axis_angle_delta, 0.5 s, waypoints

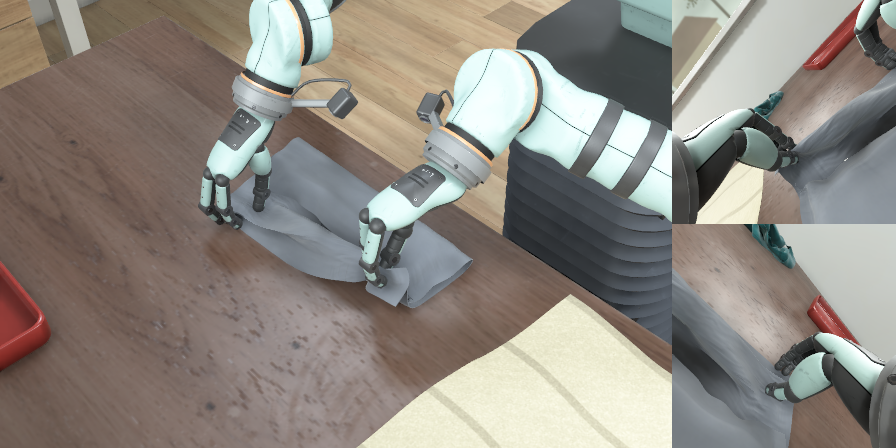R 677 -99 13, 0 0 -100, 100 0 0, 21, tips 12 22 105, 18 54 106, 4 56 105. L 655 89 46, 30 -3 -95, -95 0 -30, 0, tips 12 -31 105, 20 -39 105, 4 -40 106. Base. Camera 1014 500 629, -44 -57 -69, -75 65 -6

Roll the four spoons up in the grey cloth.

right position: 0.1 0.0 -0.3; rotation: -0.50 -0.86 -0.13 0.1; gripper: 0.2; thumb: 0.0 1.0 -0.1; index: 0.0 -1.0 0.0; middle: 0.0 -1.0 0.0
left position: 0.0 -0.1 0.0; thumb: 0.2 -2.0 -0.8; index: -0.4 1.0 -0.5; middle: 0.0 0.7 -0.3
